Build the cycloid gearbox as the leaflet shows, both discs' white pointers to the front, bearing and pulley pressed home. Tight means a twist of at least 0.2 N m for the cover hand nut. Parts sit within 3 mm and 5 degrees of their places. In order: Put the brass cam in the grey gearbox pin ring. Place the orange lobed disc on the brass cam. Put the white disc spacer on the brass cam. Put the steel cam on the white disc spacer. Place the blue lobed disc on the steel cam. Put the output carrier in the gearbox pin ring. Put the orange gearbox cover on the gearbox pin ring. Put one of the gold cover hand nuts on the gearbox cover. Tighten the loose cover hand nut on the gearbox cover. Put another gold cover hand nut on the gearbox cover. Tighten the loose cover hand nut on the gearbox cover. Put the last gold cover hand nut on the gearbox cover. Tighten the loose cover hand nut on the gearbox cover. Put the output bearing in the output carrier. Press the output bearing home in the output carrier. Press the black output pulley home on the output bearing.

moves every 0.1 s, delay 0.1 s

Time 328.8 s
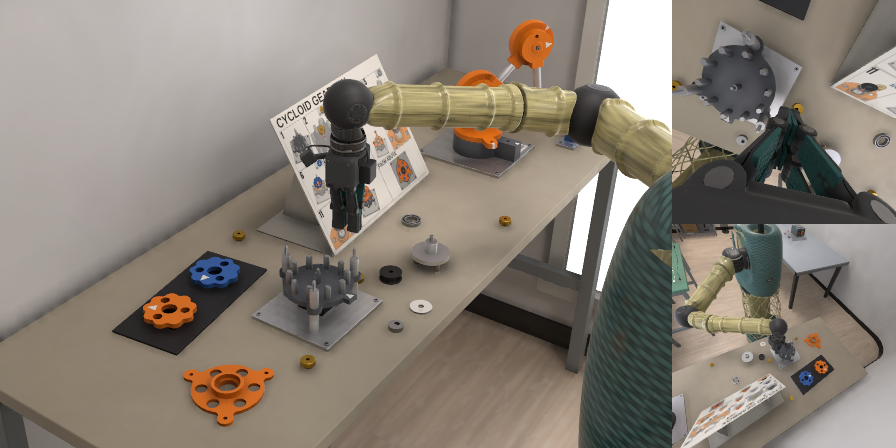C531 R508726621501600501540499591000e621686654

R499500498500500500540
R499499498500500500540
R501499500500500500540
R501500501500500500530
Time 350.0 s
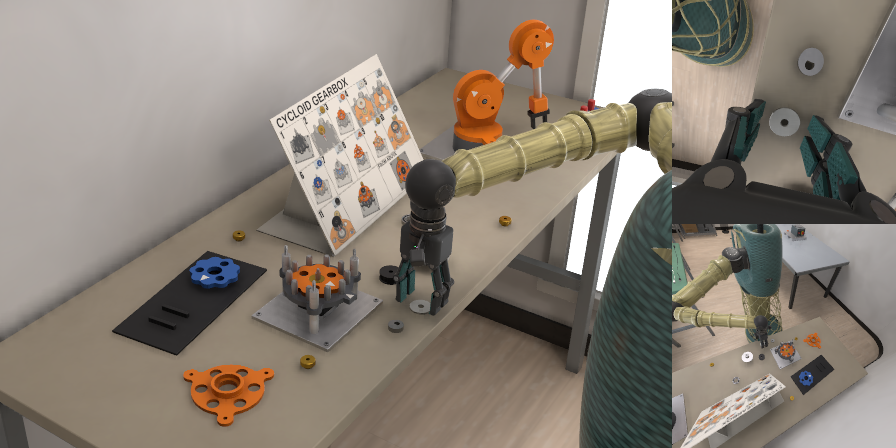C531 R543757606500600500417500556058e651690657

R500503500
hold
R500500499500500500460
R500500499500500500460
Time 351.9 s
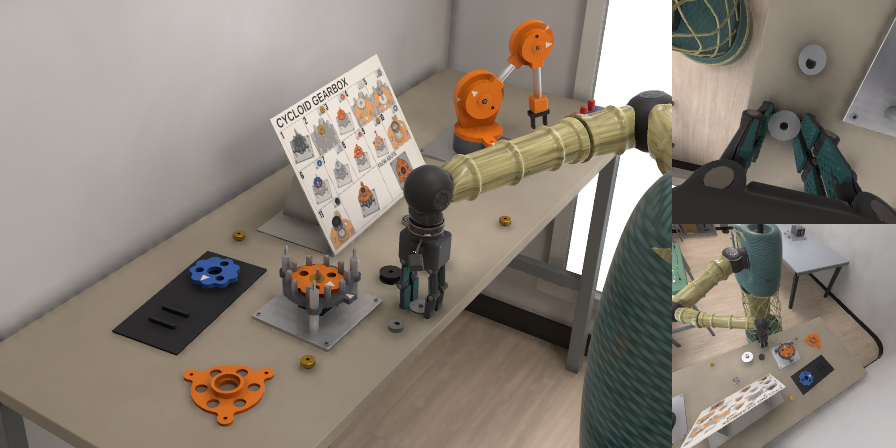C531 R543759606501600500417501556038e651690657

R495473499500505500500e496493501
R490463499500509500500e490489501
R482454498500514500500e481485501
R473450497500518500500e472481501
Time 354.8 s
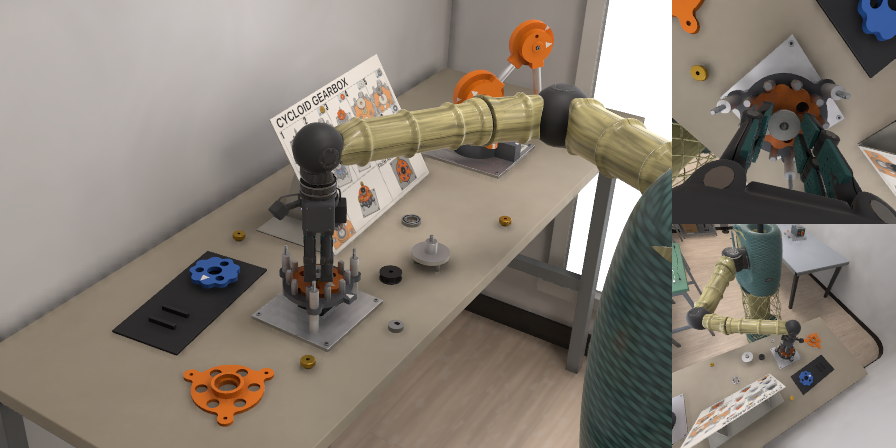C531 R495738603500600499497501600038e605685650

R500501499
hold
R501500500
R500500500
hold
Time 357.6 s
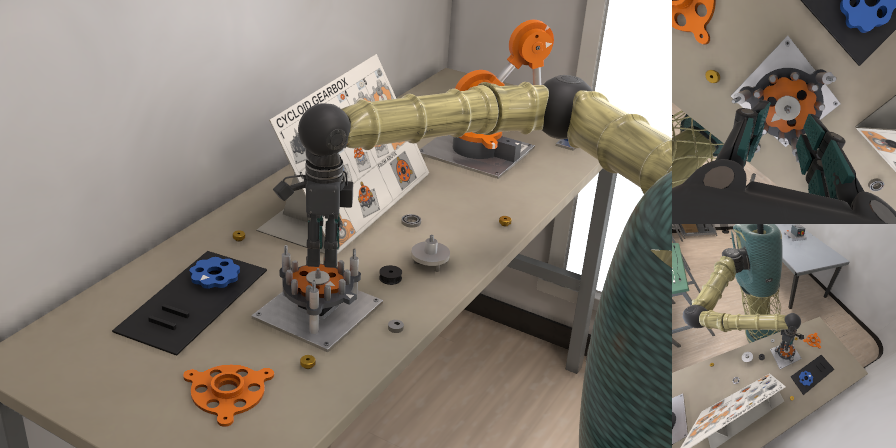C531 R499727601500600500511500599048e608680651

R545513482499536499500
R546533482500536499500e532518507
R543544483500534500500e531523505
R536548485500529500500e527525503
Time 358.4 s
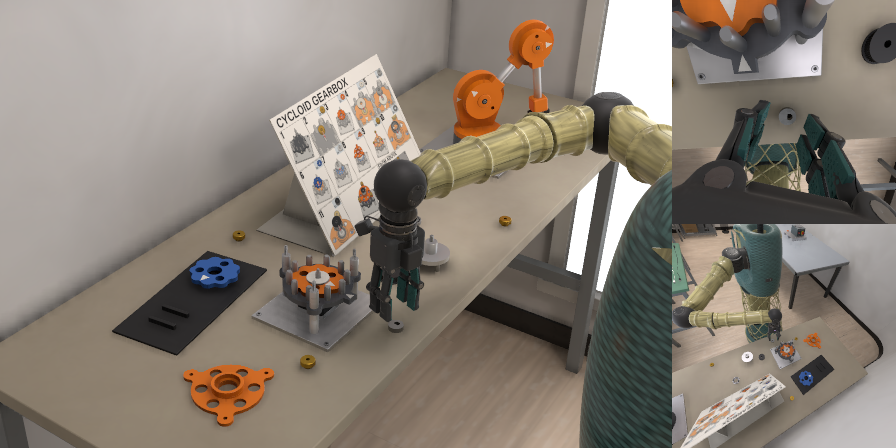C531 R530749589501600500583500556048e629691655

hold
hold
hold
R499502501
R499505502
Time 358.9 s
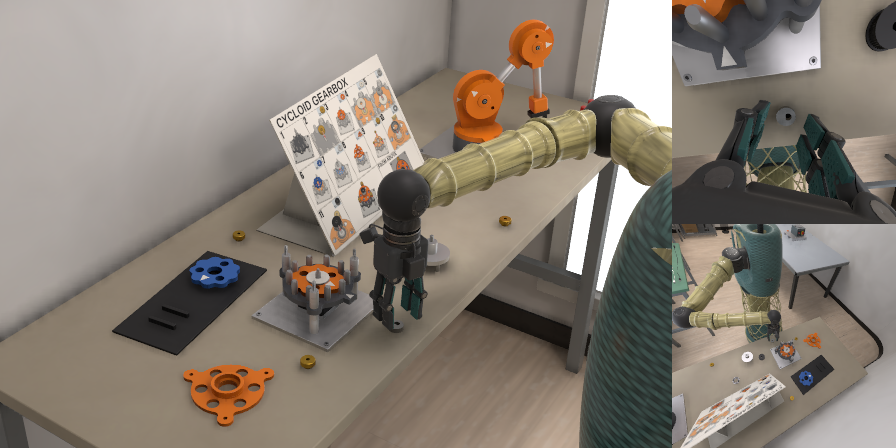C531 R531752589501600500585500553048e630692655

R499510502
R499513502
R500512501
R500508500e501507499
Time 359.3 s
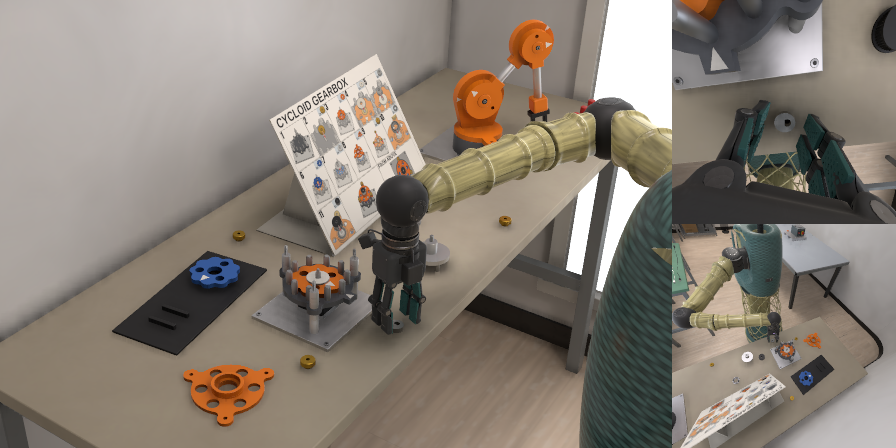C531 R531756590501600500585500553048e631694655

R500504499
hold
hold
R500500500500500500460
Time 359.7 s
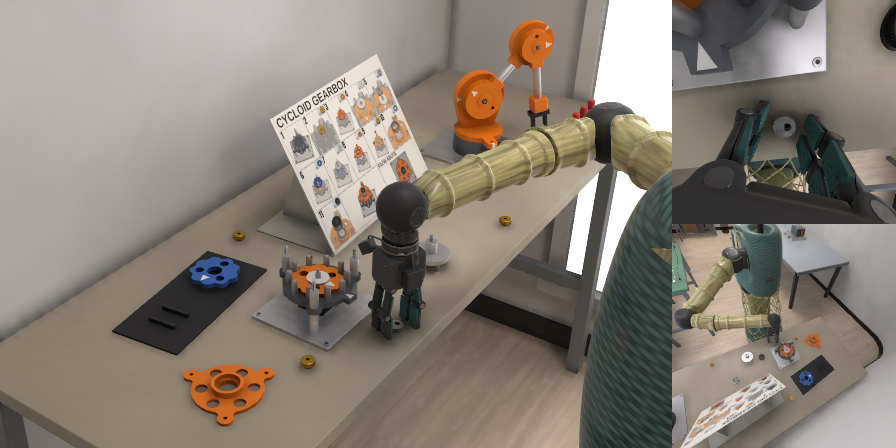C531 R531758590501600500585500553048e631696655

R500500500500500500460
R500499500500500500460
hold
hold
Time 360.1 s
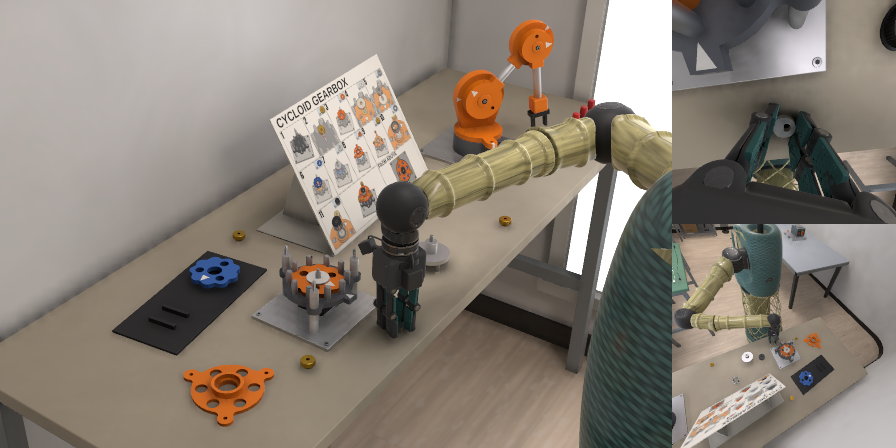C531 R531758590501600500585500553025e631696655

hold
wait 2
R499494500500498500500
R498486500500495500500
R494475501500488500500
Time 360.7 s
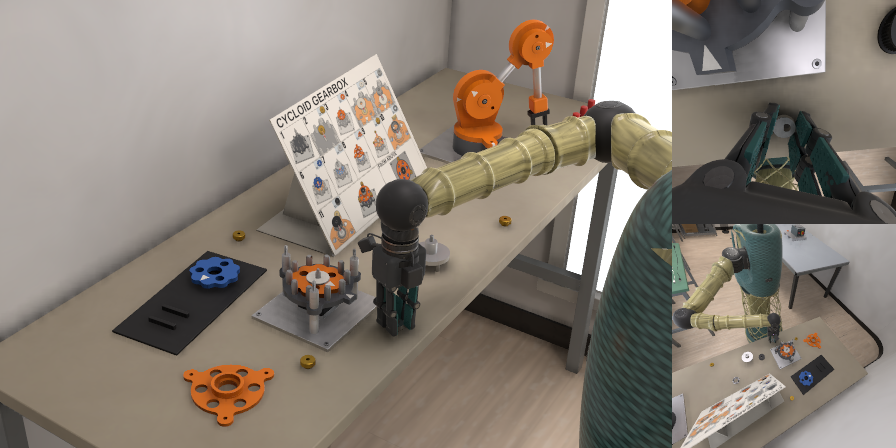C531 R530756590500600500584500555025e631695655

R489466503500480500500
R482459506500469499500e485481500
R475456508500461499500e480479499
R469462511501458500500e476481497
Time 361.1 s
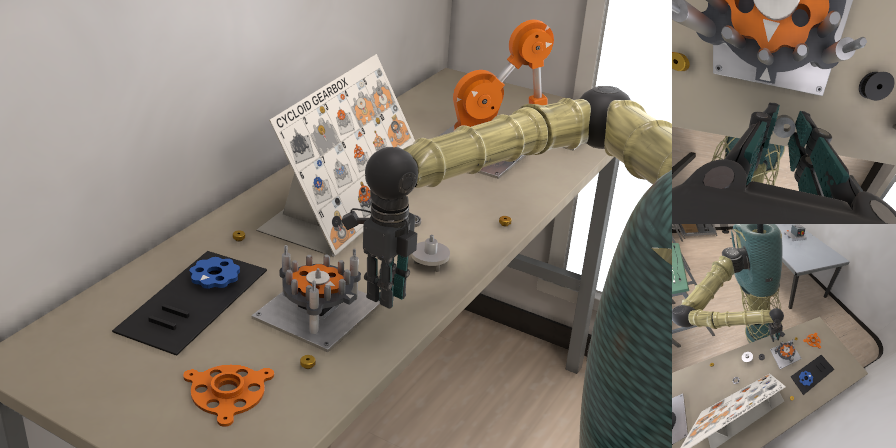C531 R524741592501600500558500582025e627688655

R465469512501456500500e473485495
R464477512500456500500e473489494
R463484513500456501500e475491494
R467493512500457501500e478495494
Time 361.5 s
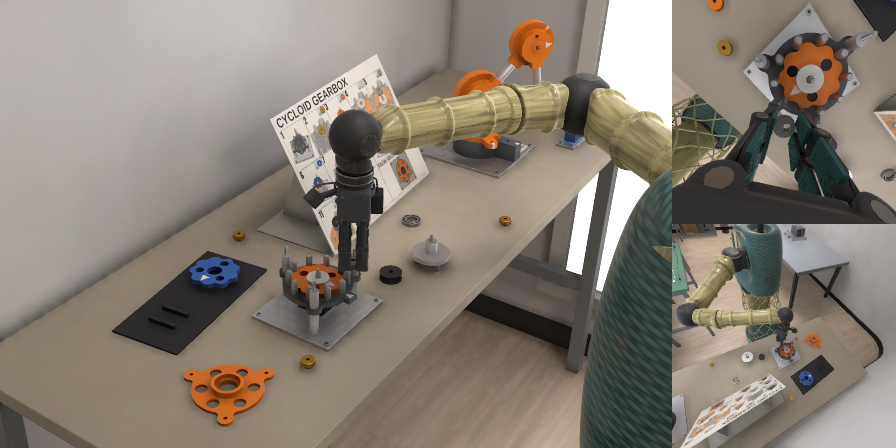C531 R509729598501600500495500600025e616681653

R471501510501460500500e480498494
R478508508501468500500e485502495
R485512505500477501500
R492512502500486501500
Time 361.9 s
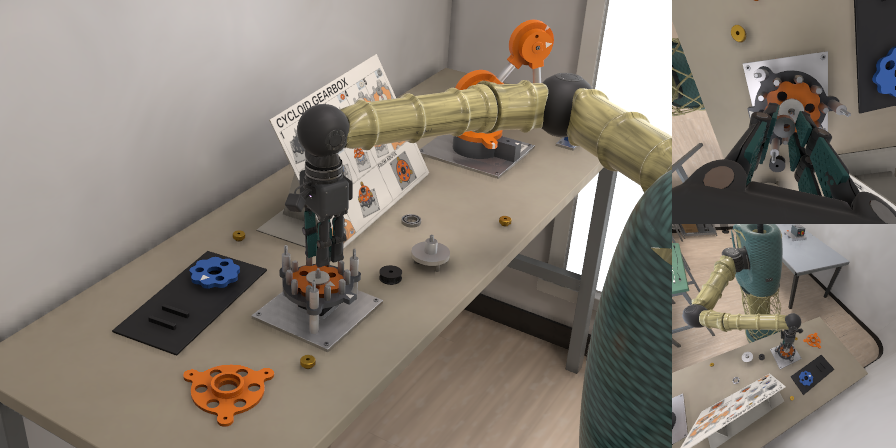C531 R497730602501600500444501583025e606680650

R497510501501494501500
R499506500
R500502499500500500500
hold
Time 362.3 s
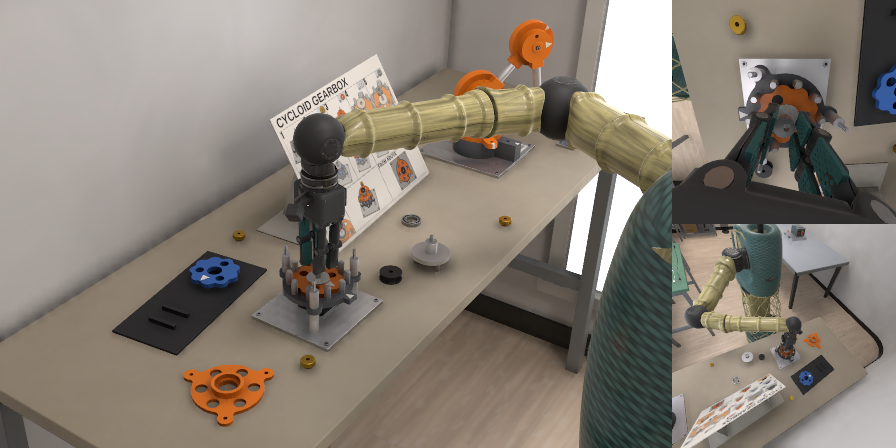C531 R496734602500600501437500578025e605681650

hold
R501502500
R501504500
R500506500
R500508500
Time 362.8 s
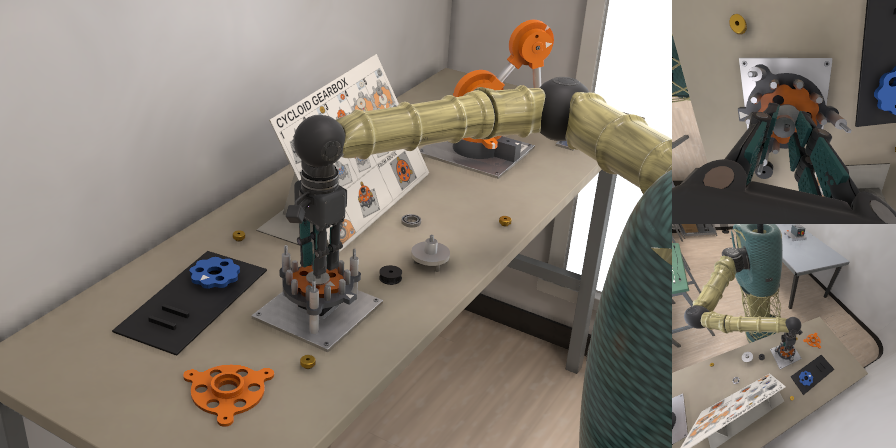C531 R496735602500600500437500578025e606682650

R500508499
R500505499
hold
R499501500500499500500
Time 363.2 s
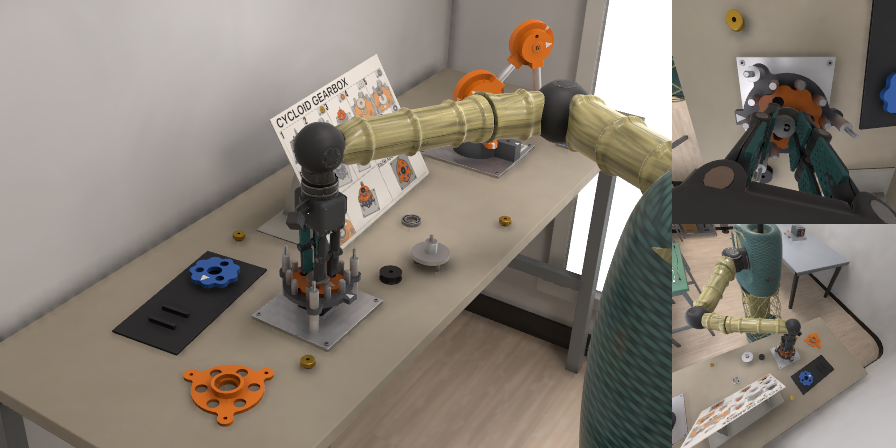C531 R496737602501600500437500578025e606683650

hold
R499502499500499500500
R500501499500501500500
R501500499500504500500
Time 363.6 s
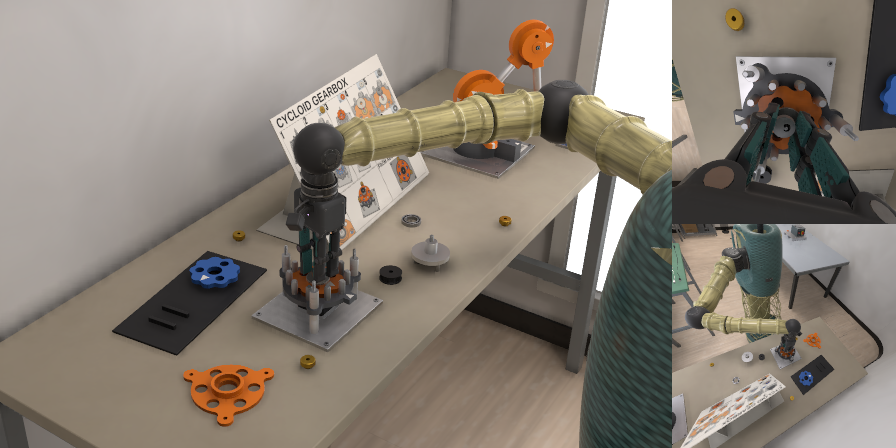C531 R496738602501600500436500577025e605683650

R501499499500500500500
R501500500500495500500
R501500500499498500500
R500500500500503500500
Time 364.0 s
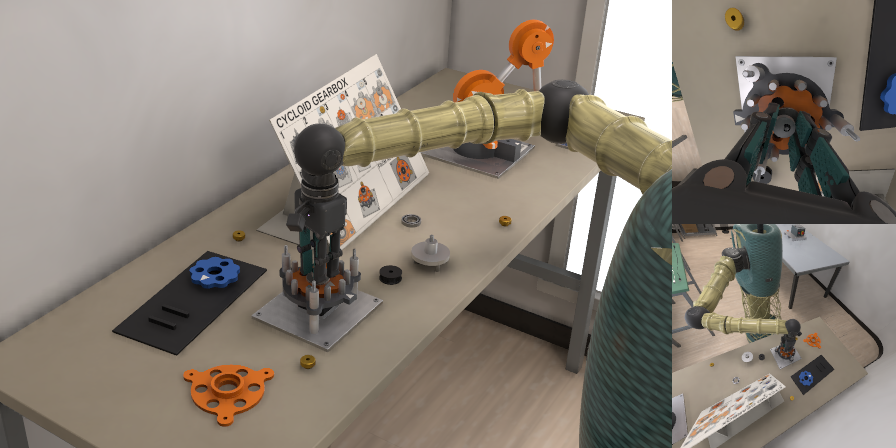C531 R496738602500600500436500576025e606683650

R500502500e498504499
R500504499500500500500
R500504499
hold
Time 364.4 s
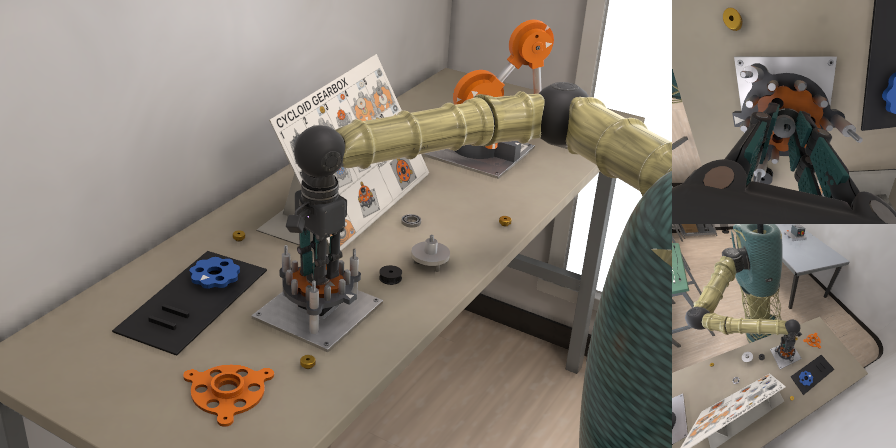C531 R496739602500600500437500578025e606684650

hold
R500499500500500499510
hold
hold
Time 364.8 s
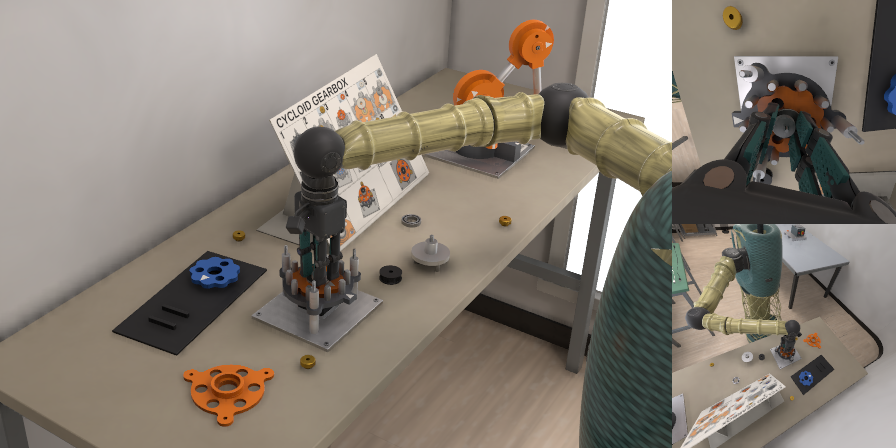C531 R496740602501600500437501578033e606684650

R500500499
hold
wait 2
R500494500
R499487500500500500504
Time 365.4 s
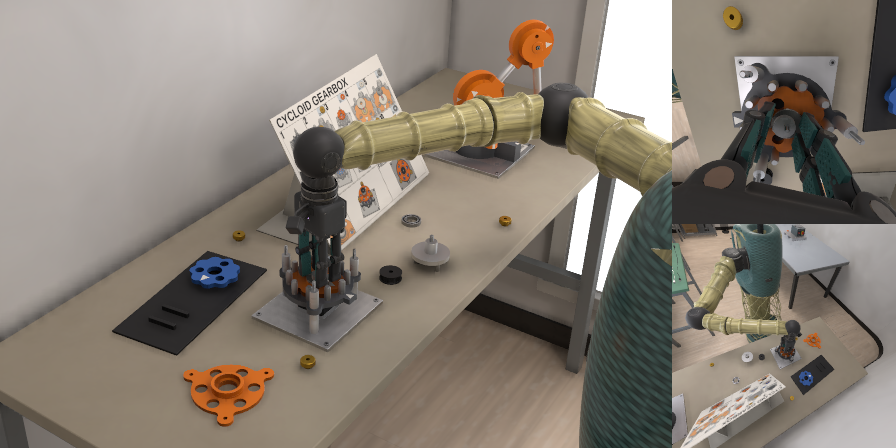C531 R496740602501600500437501578035e606684650

R496478501500504501500
R492473503500509500515
R484473507500517500500e488491496
R473478512500524500525
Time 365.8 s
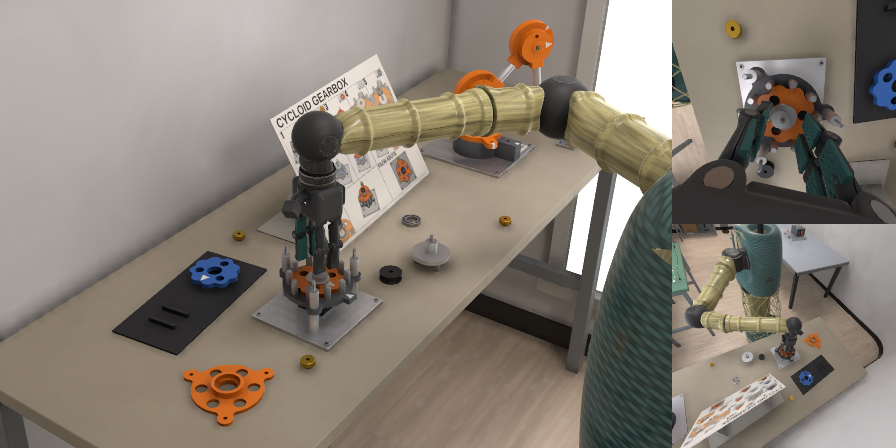C531 R494731603500600500442500582050e604680650

R462492517500529500500
R454504521500533500531
R450516524501533500500e464507482
R447524525501532500519e460510478
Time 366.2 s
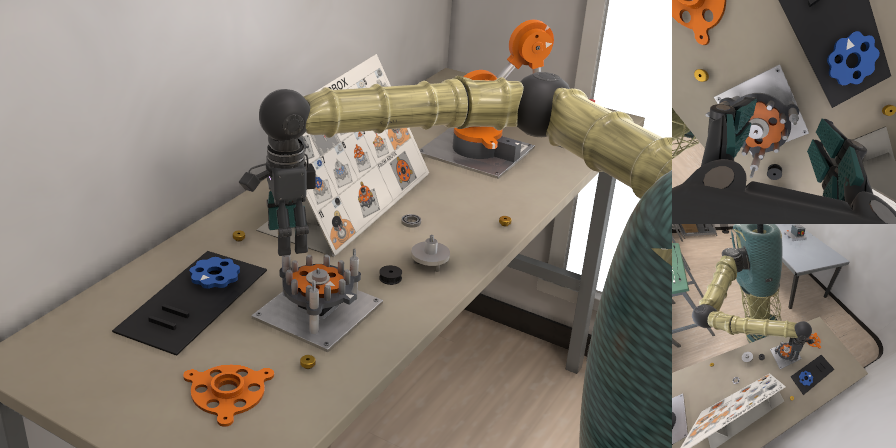C531 R479727610501600499481501598087e593678645

R448531524501532501500e458515475
R451534522501531501503
R460534518501528501500
R468531515502524501500
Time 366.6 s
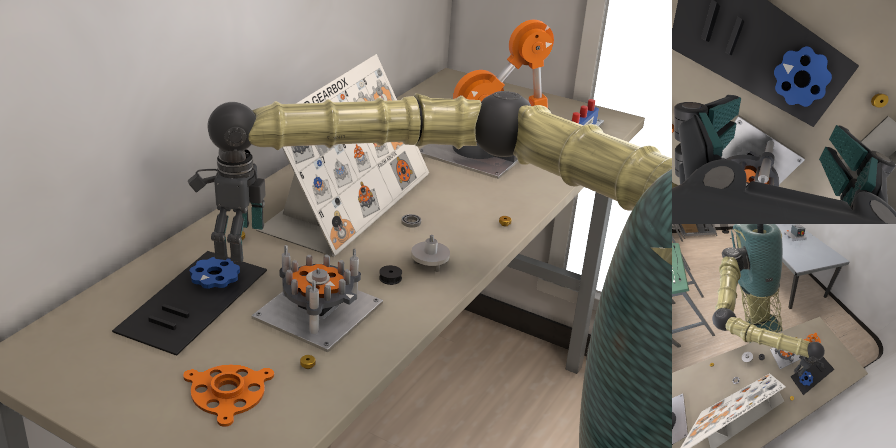C531 R457739621502600498530501596107e575683634

R479523511502517501500
R487516506502511502500
R494508503
R499503501501501501500
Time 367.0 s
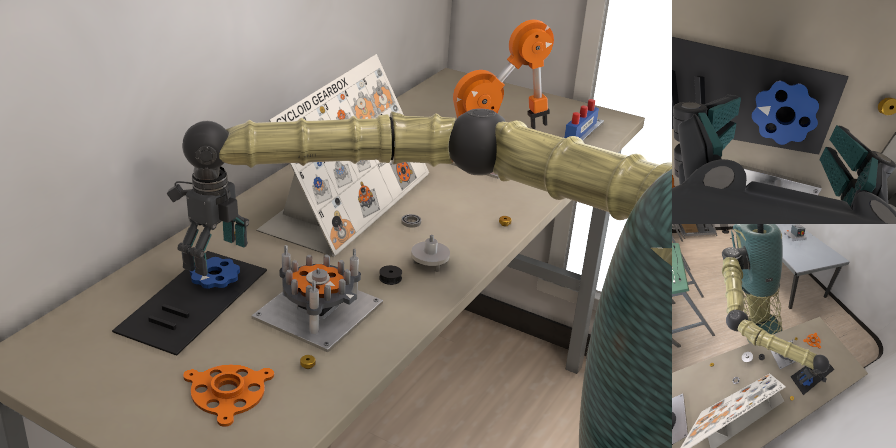C531 R446749626501600499555500584107e565687626

hold
hold
R500504499
R500508500
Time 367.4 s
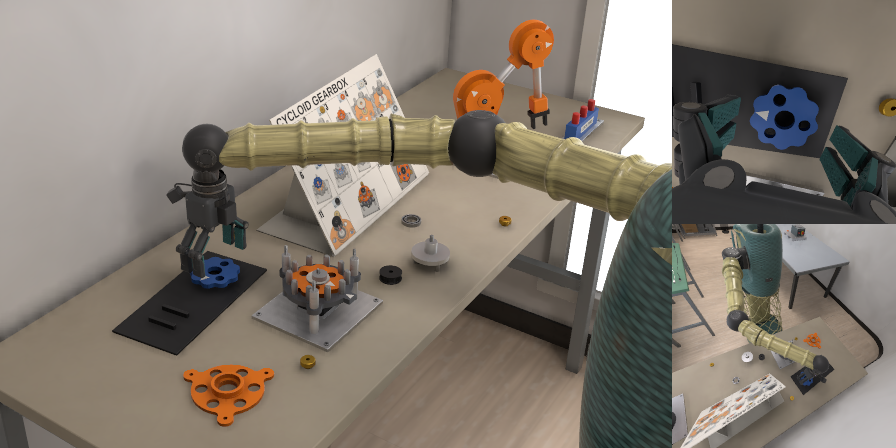C531 R446750626501600500556500583107e565688626

R499513500
R499516500
R500514500
R500509500
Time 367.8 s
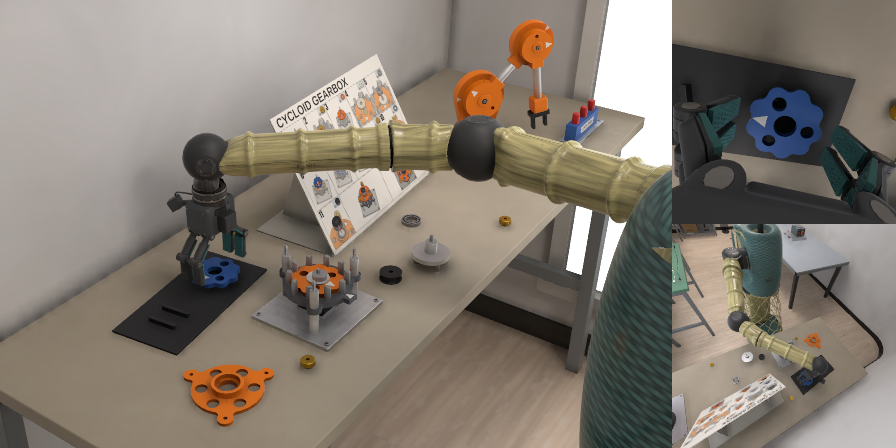C531 R446756626501600500556500583107e565690625

hold
R500501499500500500491
R500497500
R500495500
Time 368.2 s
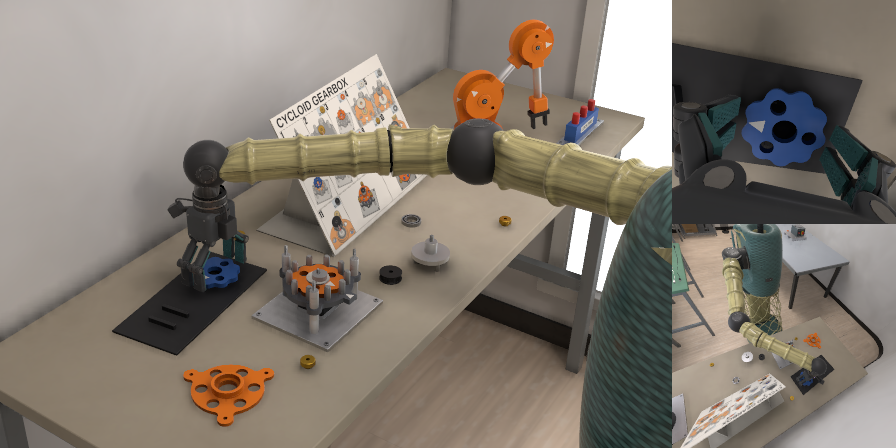C531 R446758626501600500556500583106e565691625

hold
R500498499
R500499499500500500460
R500500500500500500460
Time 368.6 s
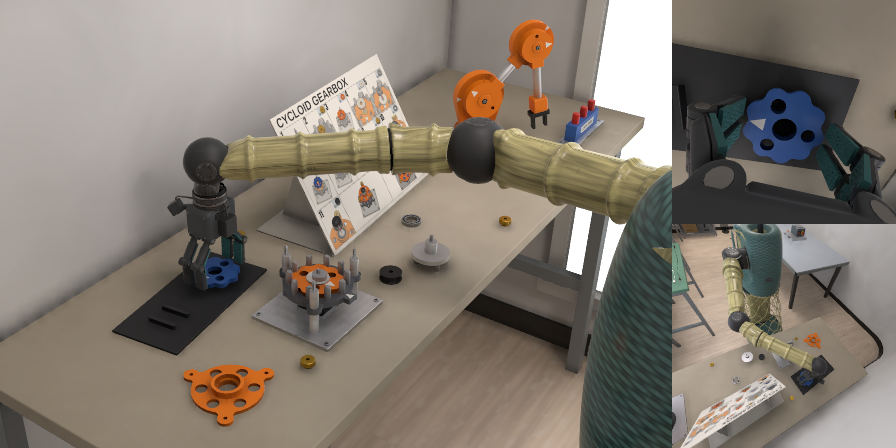C531 R446757626501600500556500583098e565691625

R500500500500500500490
R500500500500500500490
R500500500500500500490
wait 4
R500493499500499500500
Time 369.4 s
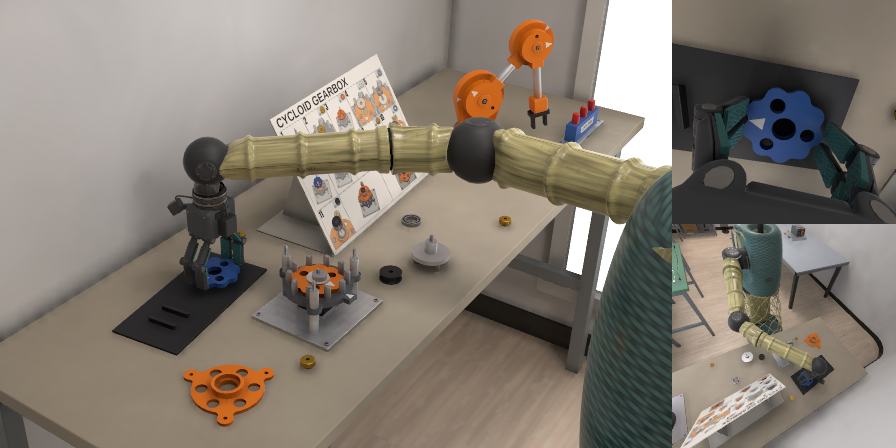C531 R446757626501600500556500583093e565691625

R502484498500496500500
R507470496500490500500
R513459494500483500500e513484513
R523452490500475500500
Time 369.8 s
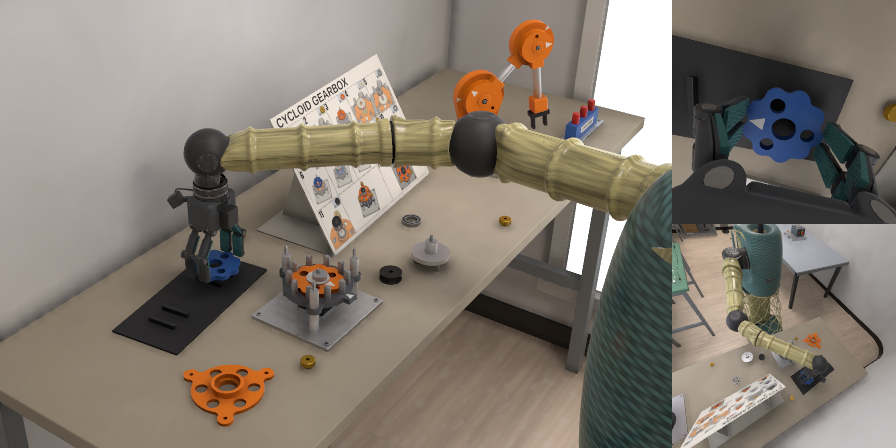C531 R447750625500600500549500587093e567687627

R533452485500467499500
R544459480500462499500
R551469475499459499500
R557482474499457498500e544497525
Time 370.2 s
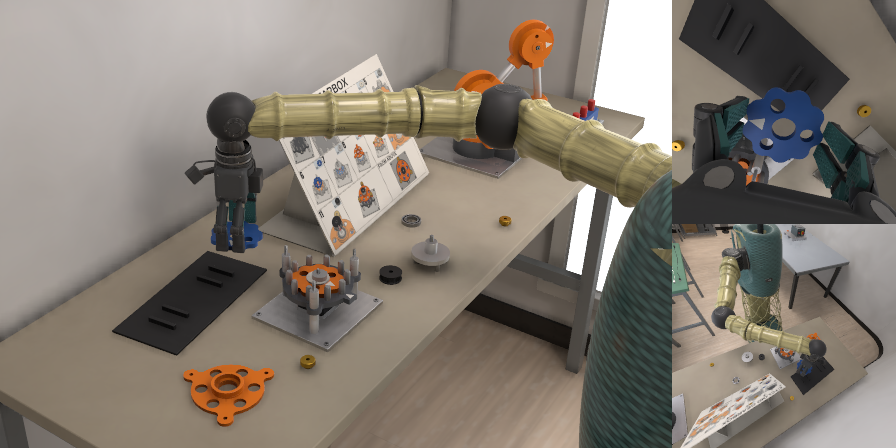C531 R460730619499600501505499600093e579678637

R558493473499456498500e543503522
R554505474499457498500e538504518
R547513477499460498500e533507514
R535518483499468498500e524511509
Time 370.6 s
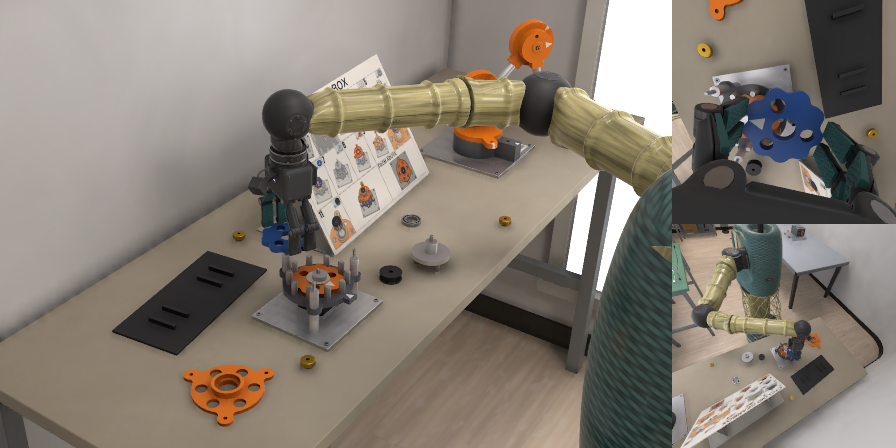C531 R485726608499600501443498582093e598678647

R523519490499478499500
R513518495500488499500
R505512498500495499500
R501506498
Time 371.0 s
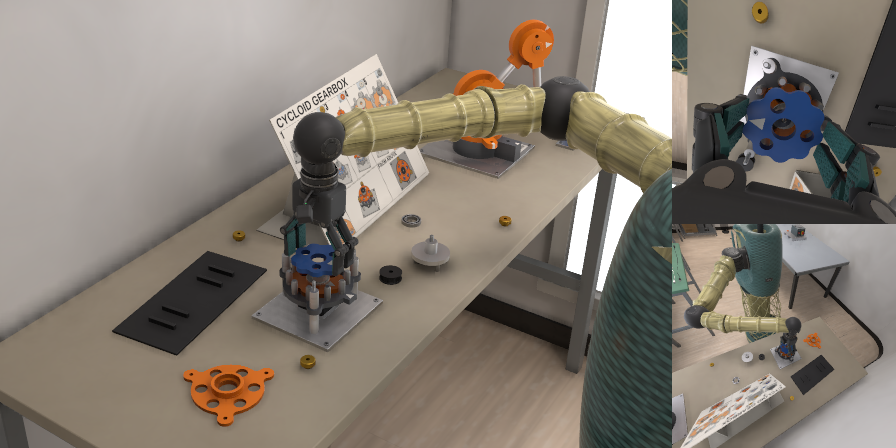C531 R496734603500600501418500557093e606681650

hold
hold
hold
R499501499
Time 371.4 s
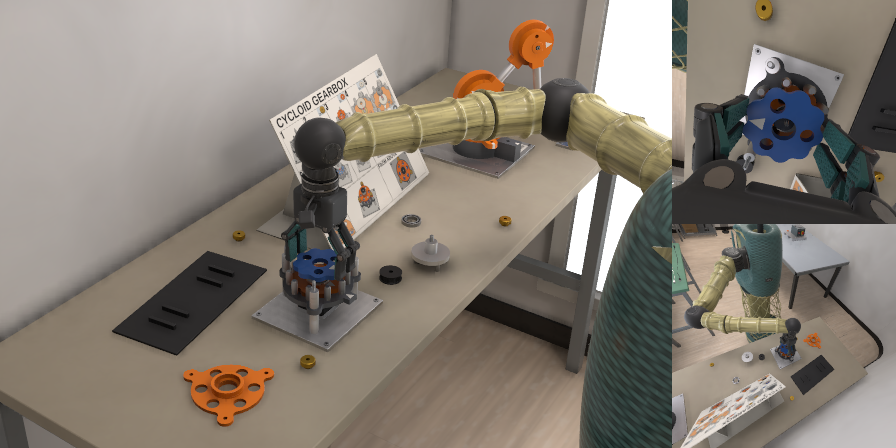C531 R496736603501600500417500556093e606682650

R499503499
R499505500
R500506500
R500506499
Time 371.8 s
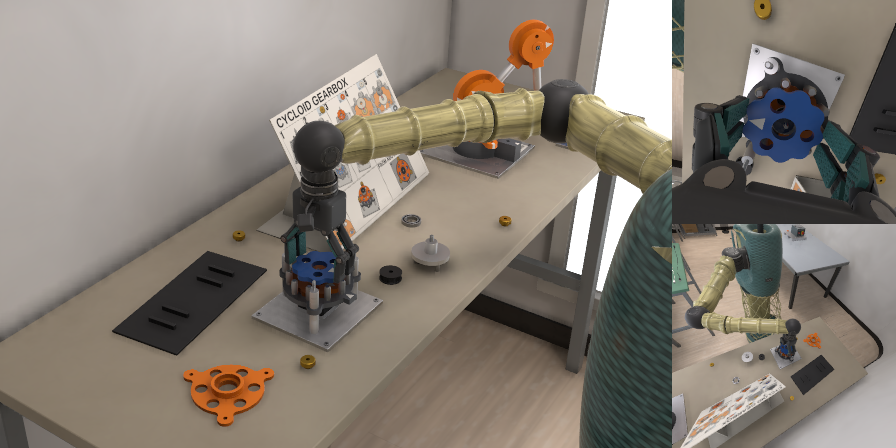C531 R496737603501600500417500556093e606683650

R500504499
hold
hold
hold
R500500500500500500510
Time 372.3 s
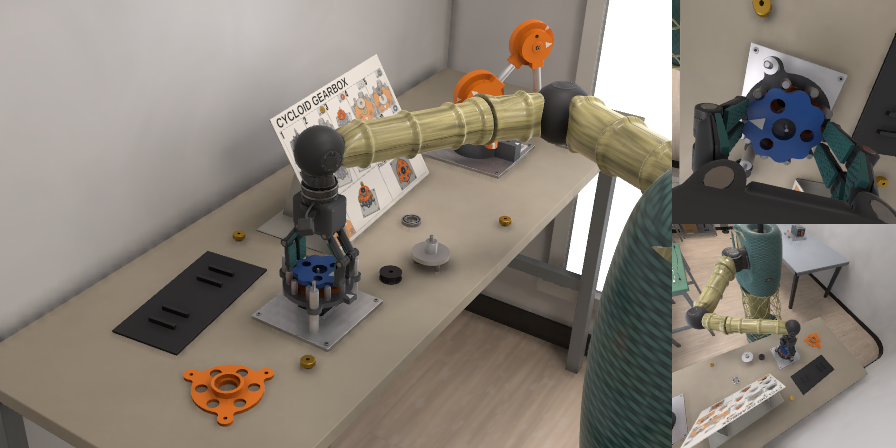C531 R496739602501600500417500556093e606683650

R500500500500500500508
hold
hold
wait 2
R499494499500501500500
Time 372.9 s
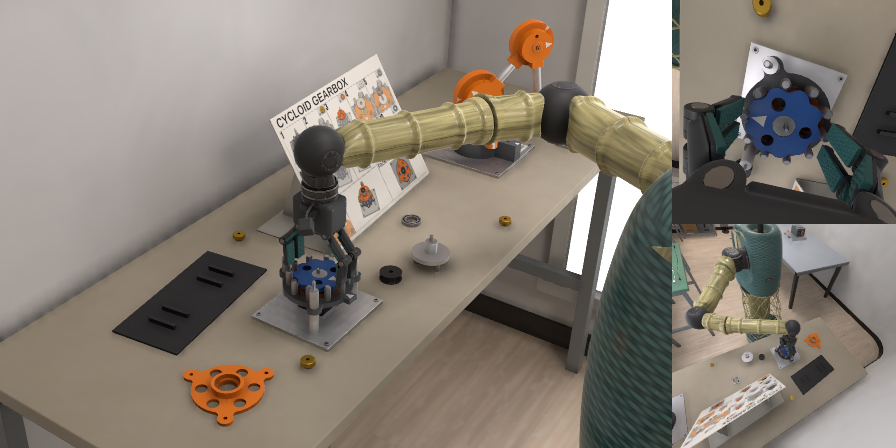C531 R496739603501600500417500556101e606683650

R499488499501503501503
R500483500503508504500
R500480500505515507504e507494503
R500478500507524511500e510494504
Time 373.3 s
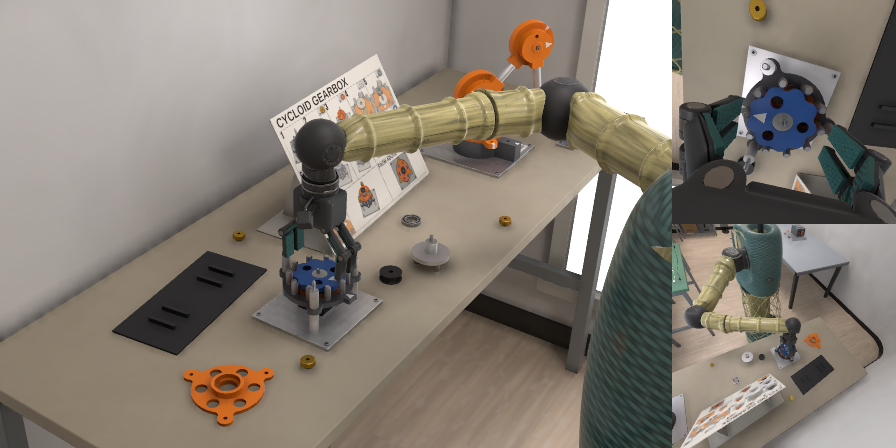C531 R496735603498600502421497561104e606681650

R499480500508532516500e511493504
R499484500507536520500e512496504
R499489500506538523503e512504504
R499493500504539527500e510512502
